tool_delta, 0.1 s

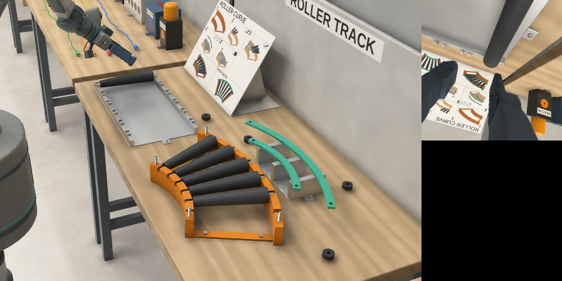R -277 867 1971, 69 66 30, -44 5 90, 52. Base. Camera 1838, 1 52 85, 100 -3 0

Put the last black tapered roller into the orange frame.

R523521512496498502500 B500500500
